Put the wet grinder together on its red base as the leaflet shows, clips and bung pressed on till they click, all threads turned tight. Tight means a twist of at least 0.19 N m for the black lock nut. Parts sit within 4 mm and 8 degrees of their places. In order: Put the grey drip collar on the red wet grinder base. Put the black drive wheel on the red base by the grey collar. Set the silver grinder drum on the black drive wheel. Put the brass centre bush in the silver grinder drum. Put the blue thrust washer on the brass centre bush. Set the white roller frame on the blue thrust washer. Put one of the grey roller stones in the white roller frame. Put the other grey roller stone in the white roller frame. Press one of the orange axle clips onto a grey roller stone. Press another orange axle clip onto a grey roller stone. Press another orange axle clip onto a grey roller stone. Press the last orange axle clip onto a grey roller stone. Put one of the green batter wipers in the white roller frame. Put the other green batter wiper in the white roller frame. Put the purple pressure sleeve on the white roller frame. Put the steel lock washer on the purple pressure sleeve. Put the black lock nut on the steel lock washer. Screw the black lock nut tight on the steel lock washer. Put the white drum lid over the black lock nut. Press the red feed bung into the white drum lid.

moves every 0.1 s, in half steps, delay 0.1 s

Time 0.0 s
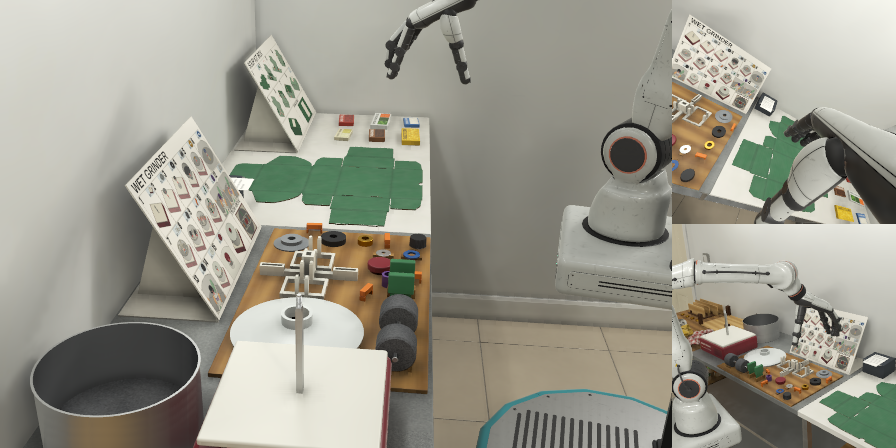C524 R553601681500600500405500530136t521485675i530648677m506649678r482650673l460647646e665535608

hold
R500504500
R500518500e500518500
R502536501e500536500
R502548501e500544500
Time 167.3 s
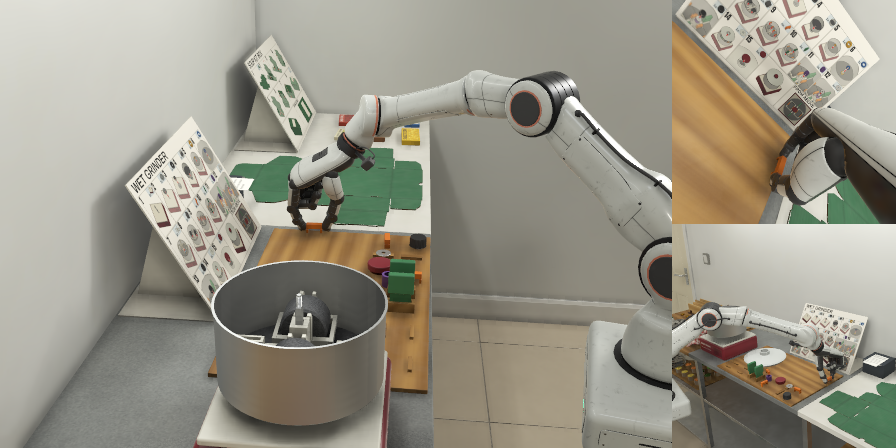C524 R491682656501599514400500504015t522540676i522593678m509561602r486557590l470556581e591589577

Rm500500495r500500496l501501497
Rr500501496l501501497
Rm500500496r500501496l500501497
R501494498m500500496r500501496l500501497
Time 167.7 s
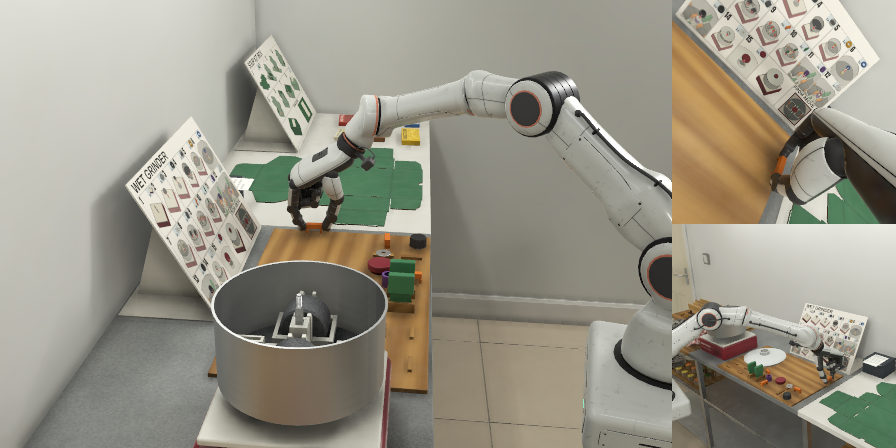C524 R491682656501599514400500504015t522540676i521593678m509561596r486557585l470557577e591589577

R501482498
R503464495m500500496r499501496l500501497
R503444475
R502432453t500512497m500501497r500502498l500501498
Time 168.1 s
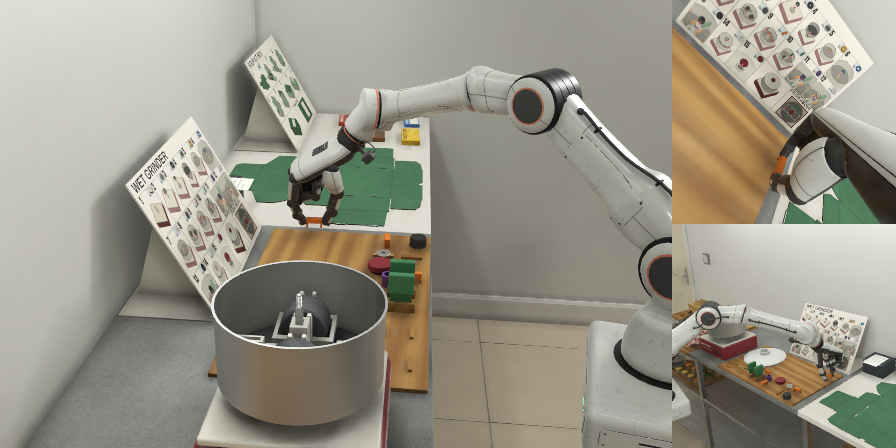C524 R491675654501599514400500505015t522540676i521593678m510562591r486558581l469559573e592586574

R501430430
R504436416500502500500m500502499r500502499
R504446405
R504450401
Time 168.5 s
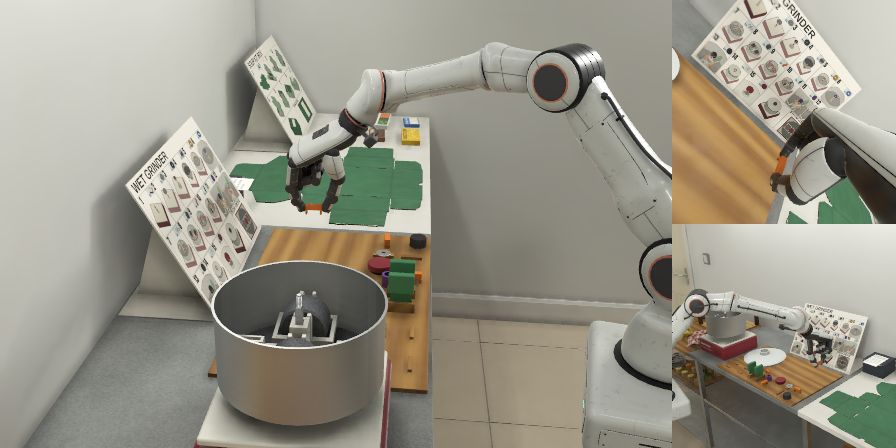C524 R491662637500599515400499506016t521541676i521593678m510563589r486560580l469559572e598572562

R502456400499500497500
R502460400
R502462400
R504462401498502499500
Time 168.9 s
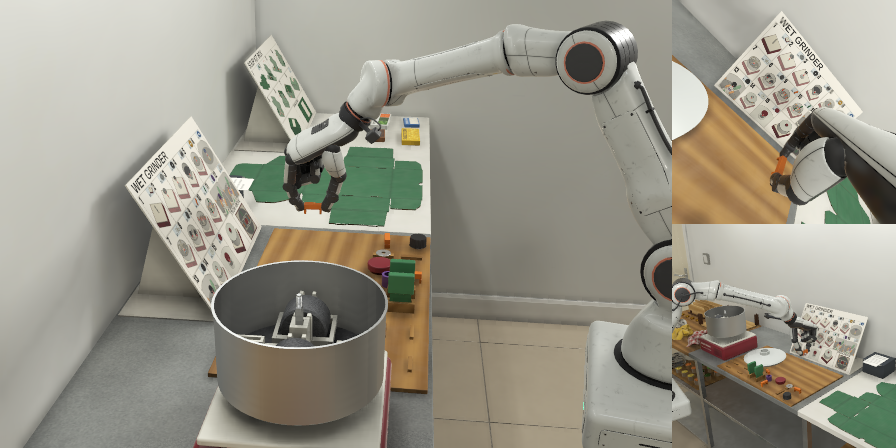C524 R491653615501599515400500506016t521541676i521593678m510564589r486560580l469559572e604562549

R504464401
R503464398
R503464398
R503462398499500497500
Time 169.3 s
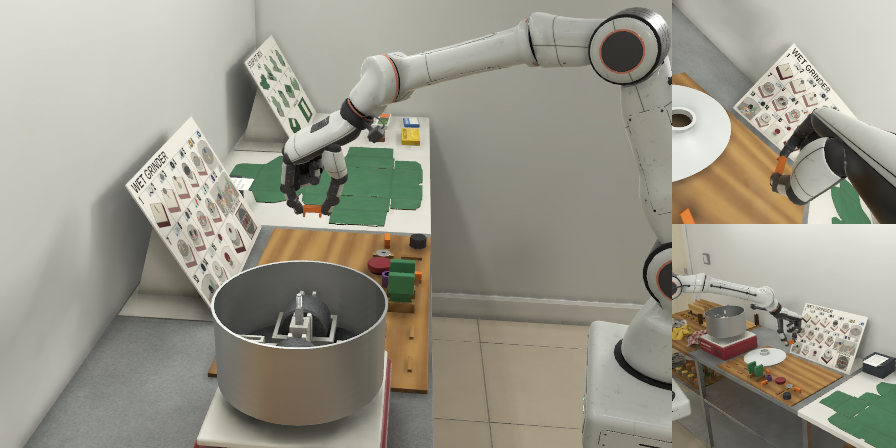C524 R491645594500599515400499507016t521541676i521593678m510564589r486560580l469559572e612556538

R505464399
R504464401
R504464401498502499500
R504464401
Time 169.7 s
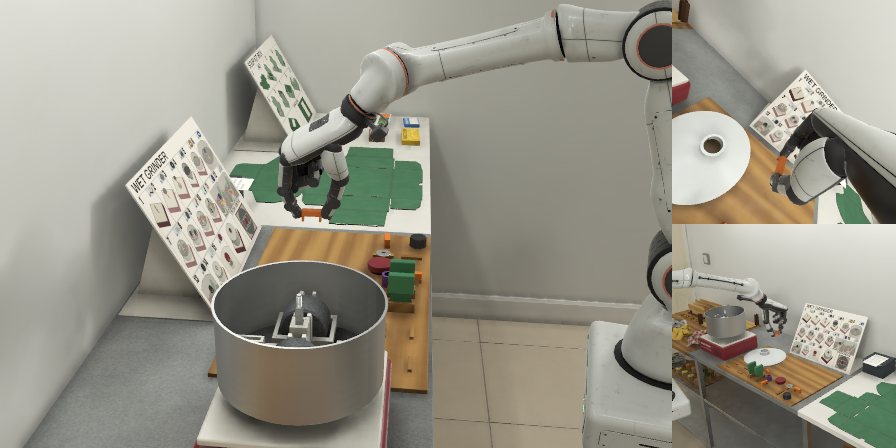C524 R491638571501599515400500508016t521541676i521593678m510564589r486560580l469559572e620552529

R502462400
R504464401
R504464401498500499500
R504464401
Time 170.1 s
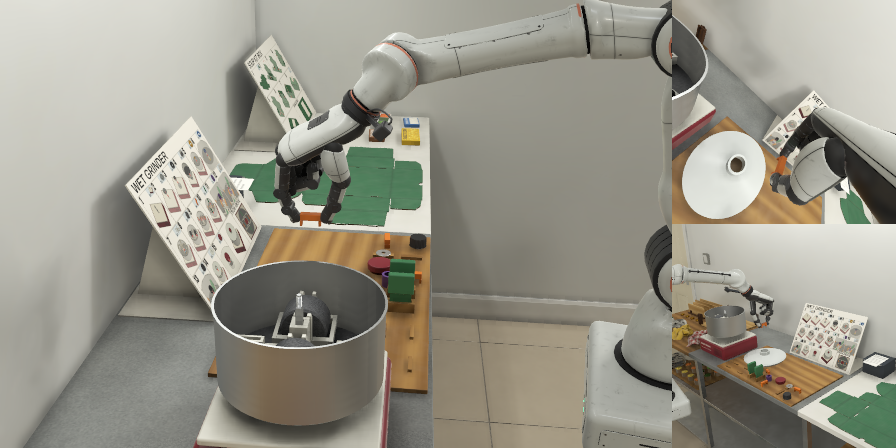C524 R491630549501599515400500509016t521541676i521593678m510564589r486560580l469559572e625551525

R502462400
R503464402498502499500
R504468401
R505470399
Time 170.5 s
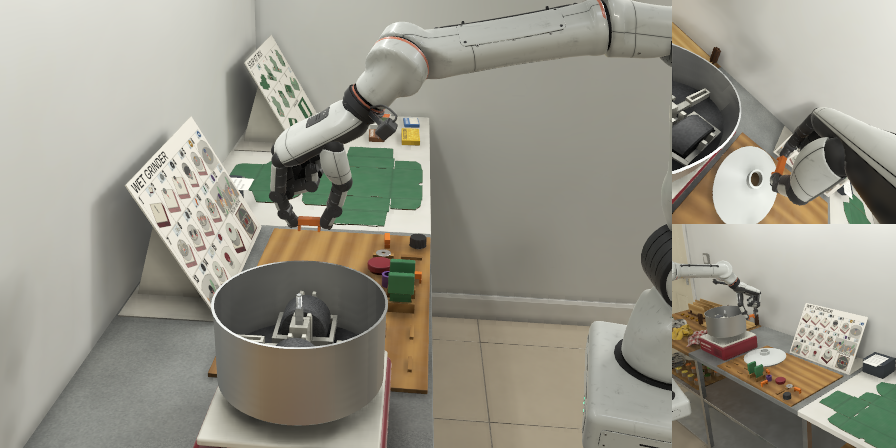C524 R491622527501599515400500510016t521541676i521593678m510564589r486560580l469559572e628551522

R505476399
R504484401498500499500
R503500409
R502518428
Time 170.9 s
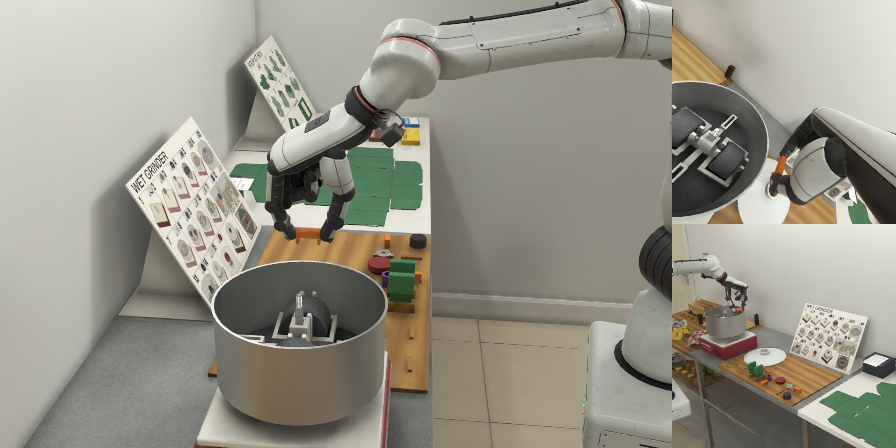C524 R492619505501599515401500510016t521541676i521593678m510564589r486560580l469559572e626551519

R502540457498500499500
R504556482
R503552499498500499500
R501536503
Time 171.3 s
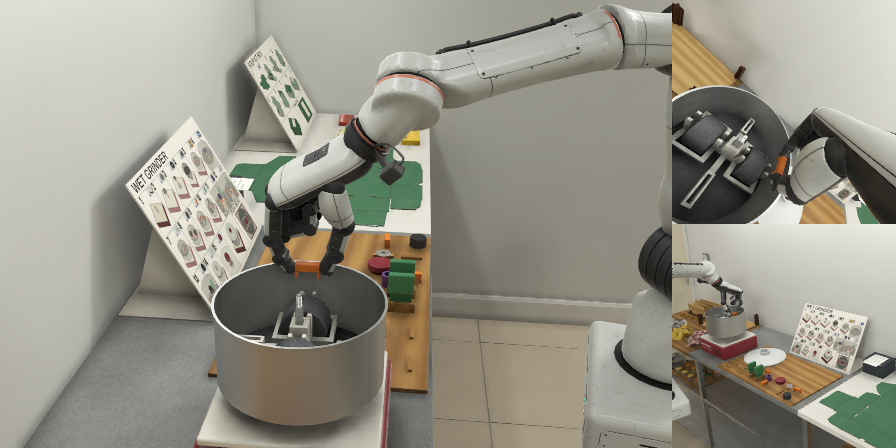C524 R492630499502599515401501511016t521541676i521593678m510564589r486560580l469559572e623551517

R503518503
hold
hold
hold
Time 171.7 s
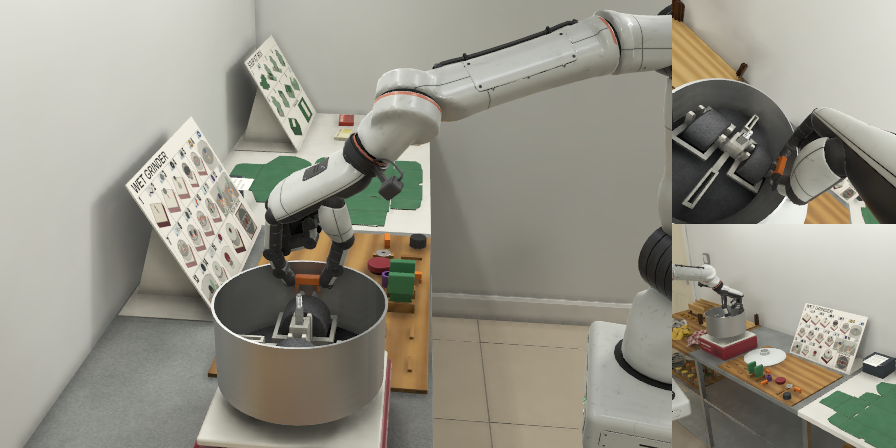C524 R492632499502599514401501511016t521541676i521593678m510564589r486560580l469559572e623551517

R502498501
hold
R503498503
hold
R503498503
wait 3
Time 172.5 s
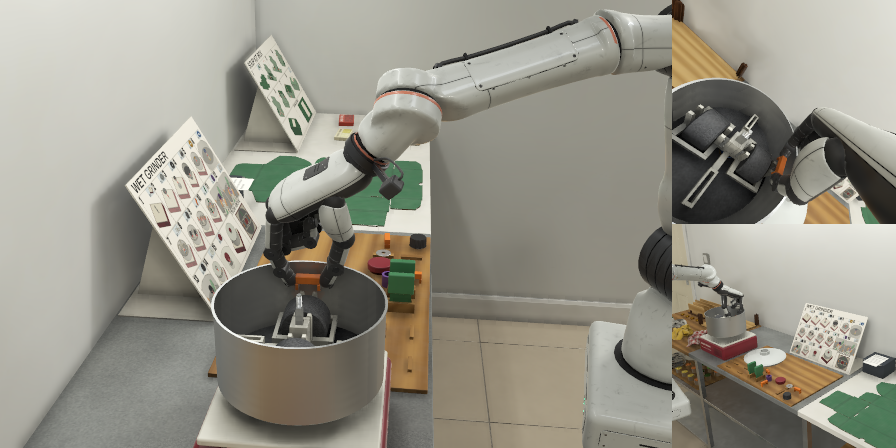C524 R492632500502599514401501511016t521541676i521593678m510564589r486560580l469559572e623551518

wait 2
R502498501500498500500
R501500498
R501504498
R502510501
R504514502
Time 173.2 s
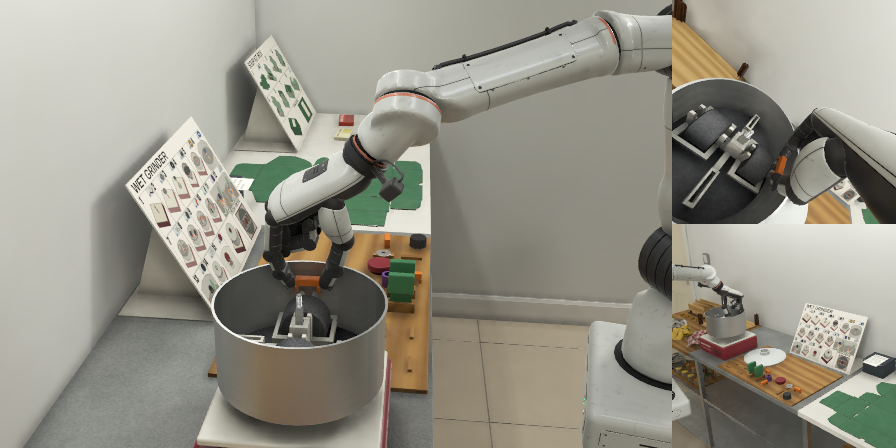C524 R492634499502599515400501510016t521541676i521593678m510564589r486560580l469559572e623551517

R504512502
R502506501
hold
hold
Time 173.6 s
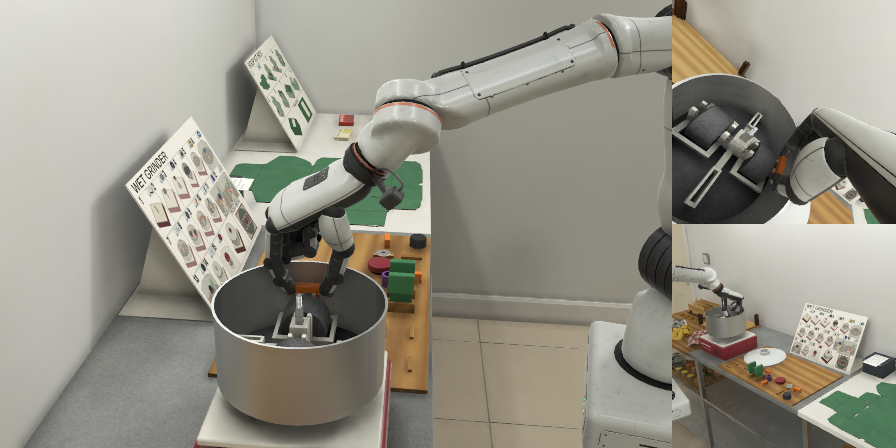C524 R492636499502599514400501510016t521541676i521593678m510564589r486560580l469559572e623552517

hold
R502502501t502518496i503482495
R502508501t502523494i504477493
R503514503
R504516502t503524493i504476493
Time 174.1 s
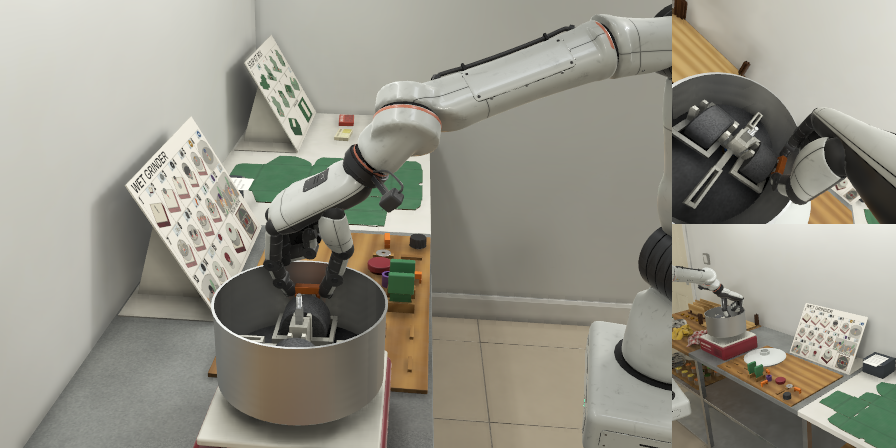C524 R492637499502599514400500510016t520541676i522592678m510564589r486560580l469559572e623552517

R504520502r499501499
R502524501
R502524501
hold
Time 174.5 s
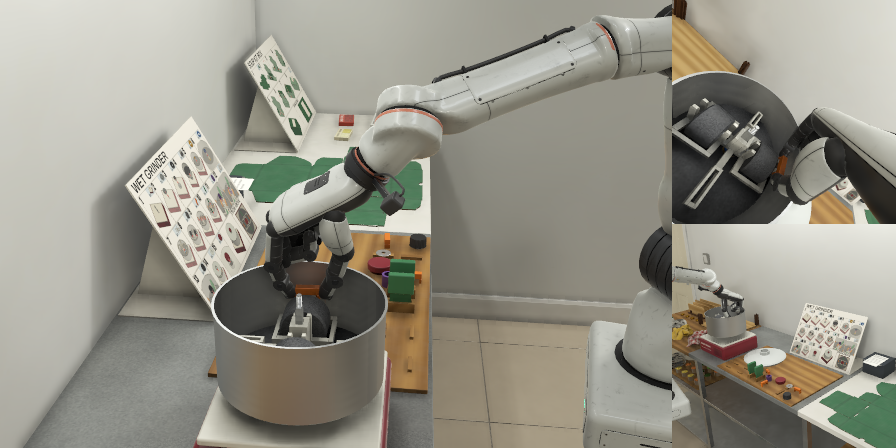C524 R492637499501599514400500510015t519541676i522592678m510564589r485561579l469559572e622552517

hold
R504520502
R504512502
R504504502
R502498501
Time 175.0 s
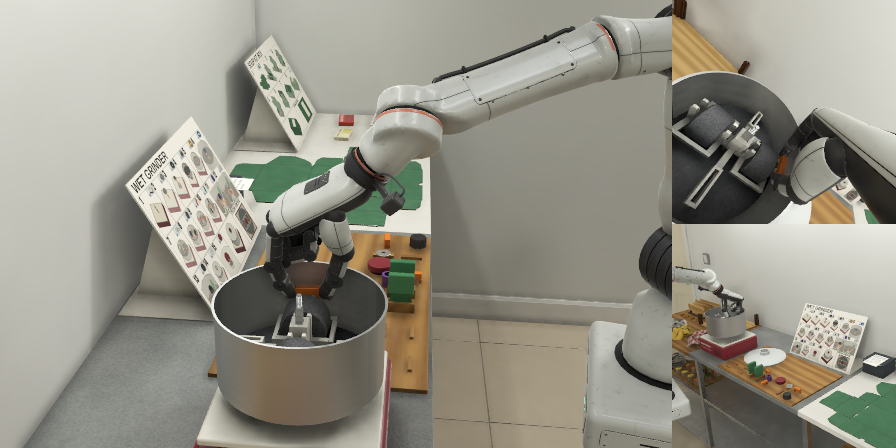C524 R492637499501599515400500510015t520541676i522592678m510564589r485561579l469559572e623552517

R502494501
R502494501
hold
hold
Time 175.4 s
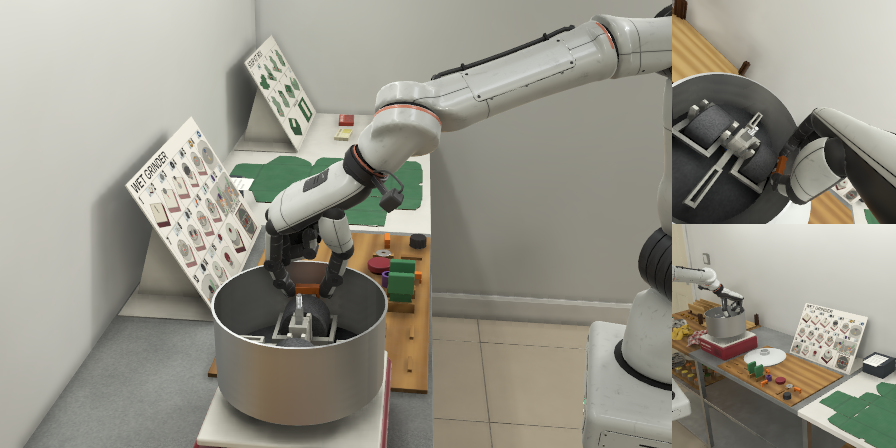C524 R492636499502599514400501510016t520541676i522592678m510564589r485561579l469559572e623552517

hold
Rt502518495i502482495m500500499
Rt501513497i501487497
R504496502t501509498i501490498
R504492502t501507499i501493498
R501490503t501505499i501494498m500500501
R501488503t500504499i500496499m500500503r500500502l501499502
R501488503t500504499i500497499m500499505r500499503l501499503
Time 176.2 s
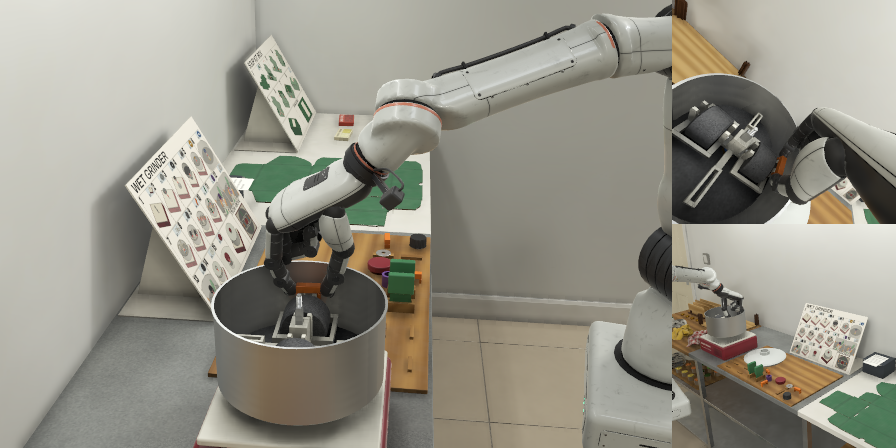C524 R492635499502599514400501510017t521540677i522593678m510564589r485561579l469559572e623552517

Rt500503499m499499505r500498504l501498504
Ri500498499m499499505r500498504l501498504
Ri500498500m500500505r500499504l501499504
Rt500503500m500500505r500499504
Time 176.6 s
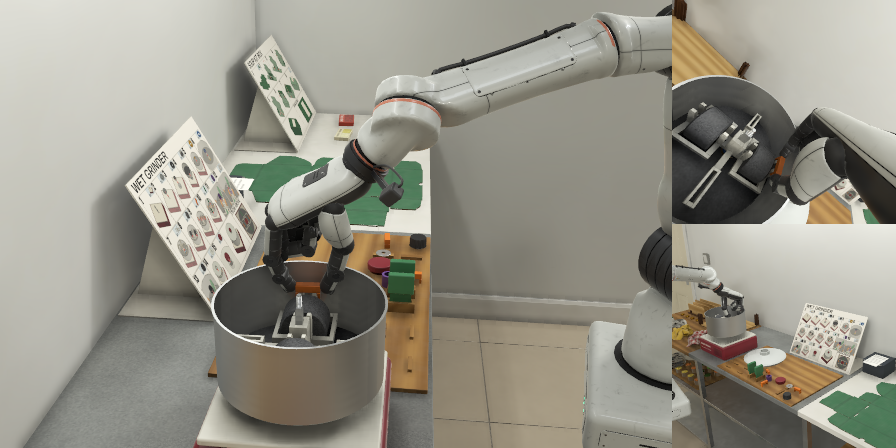C524 R492634499502599514400501510017t520539676i522594678m509562595r486559585l469557577e623552517

Rt500502500m500500504l501500503
Rm500500503r500499502
Rr500500502
Rm500500502l500499501
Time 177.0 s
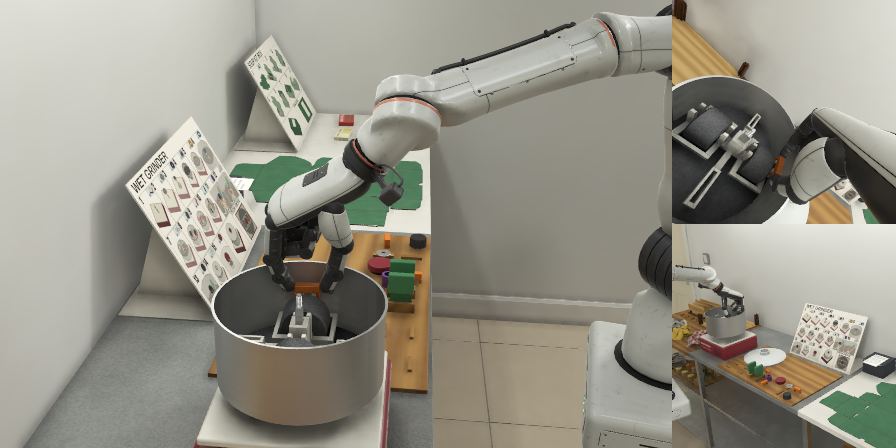C524 R492634499502599514400501510017t520539677i522594678m509562600r486558589l470557581e623552517

hold
Rr500500501
Rl501500501
hold
R504488502t500501500i500499500
R504474502t501500500i500500501l500500499
R502454501t500499500i500501500r500500499
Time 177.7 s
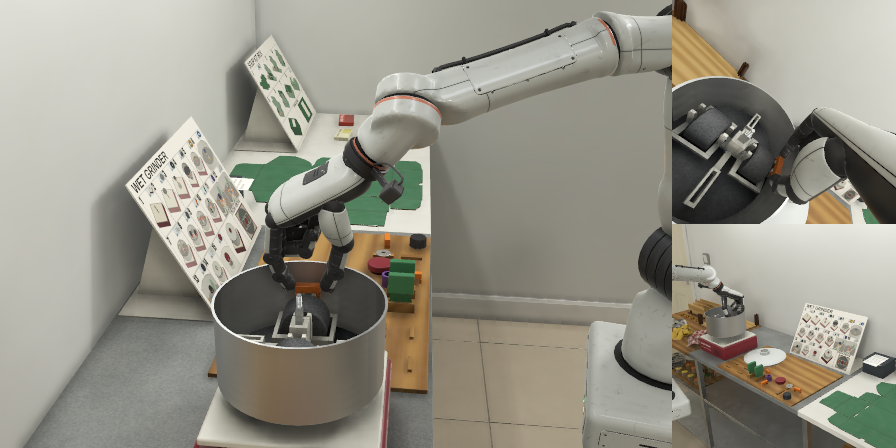C524 R492632499502599514400501510017t521539677i522594679m509562601r486558591l470556582e623551518

R503438503500498500500t500496500i500503500m500500501r500500501l499500500
R506440516498494499500t500493500i500506499m500500502r500500502l500500502
R512458536496486498500m500500503r500500503
R518482561493478497500t501497500l501500502
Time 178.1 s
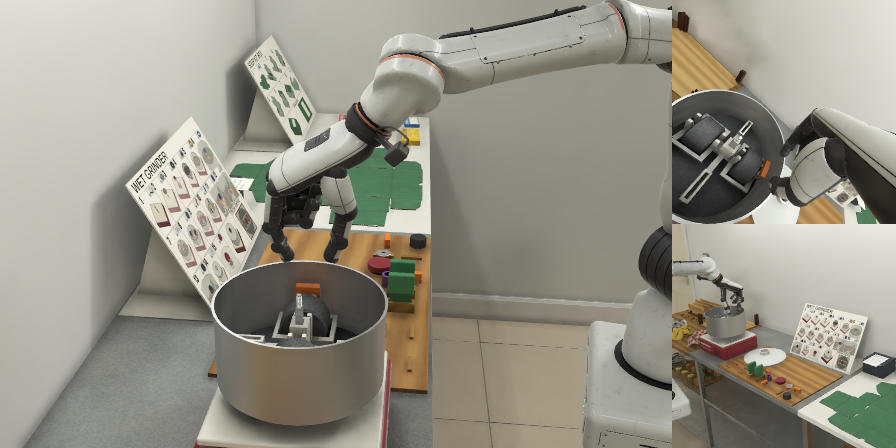C524 R493621502502599514400501504026t521533677i522599678m509562604r486558592l469556583e627551519

R525502580491472496500
R527520590491468496500
R526528591491468496500m499500501r500499501
R526532591491468496500
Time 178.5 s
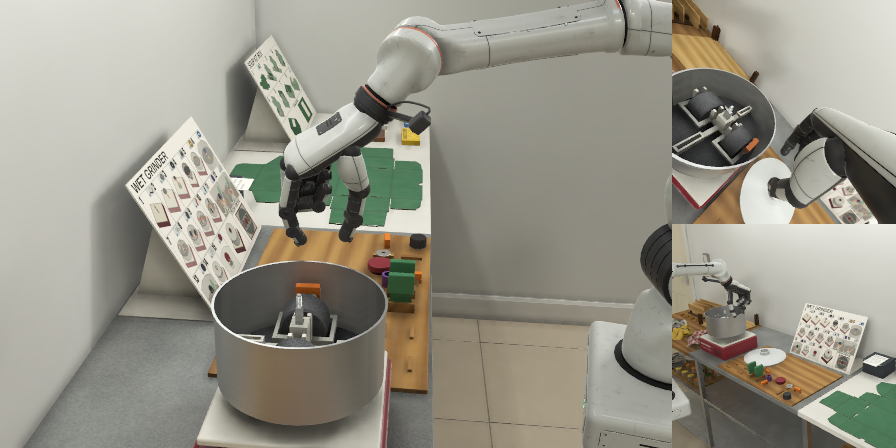C524 R498624520502600508402504481027t521532677i522600678m509562605r486557593l470556584e632550522

R526538591491466496500
R527542590490466493500
R526544591490468493500
R525544593492468494500
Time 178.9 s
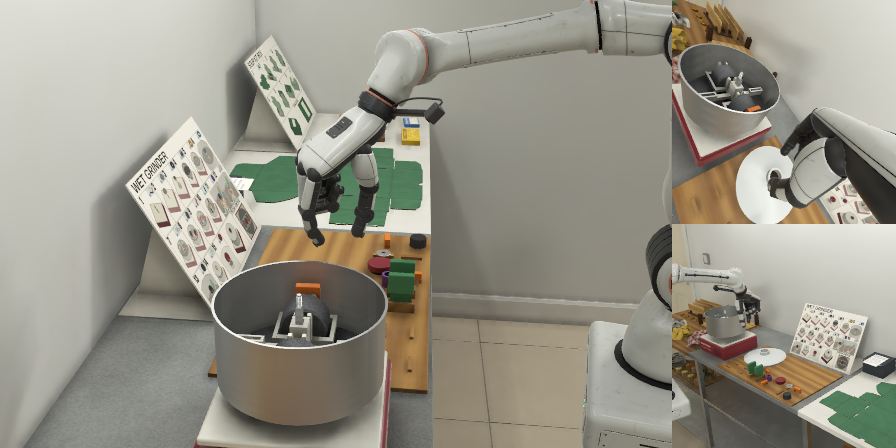C524 R504633539504600501410504456028t521532677i522601678m508562605r486557594l470556584e626551527

R526546591492466494500
R525548589492466494500
R525554589493466492500
R524558586493468492500
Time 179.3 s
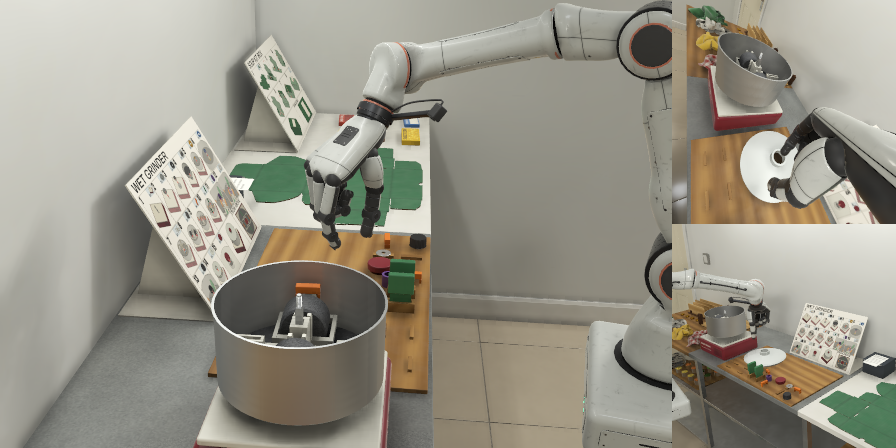C524 R510643559507600496425503434028t521532677i522601678m508562605r486557594l470556584e614555537

R523562583493470492500
R524568577493470492500
R522576572494472493500
R519580559496478494500
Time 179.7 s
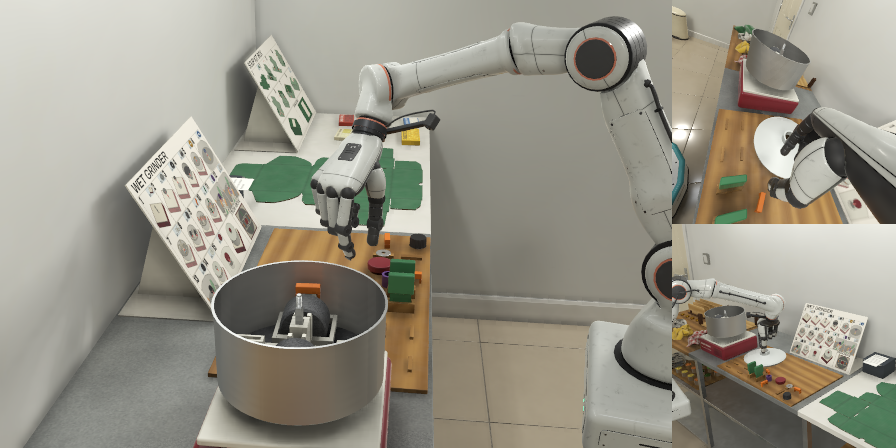C524 R515658576512599492441500419028t521532677i522601678m508562605r486557594l470556584e602564551

R515582544498482495500
R510568527499488497500
R506550511
R503526503
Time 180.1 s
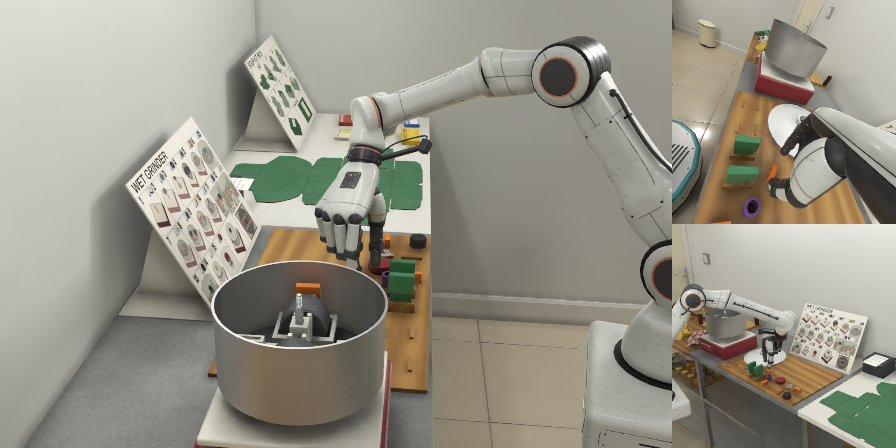C524 R517673583515598491449499414028t521532677i522601678m508562605r486557594l470556584e595572559

R503510499
hold
R501498498
hold
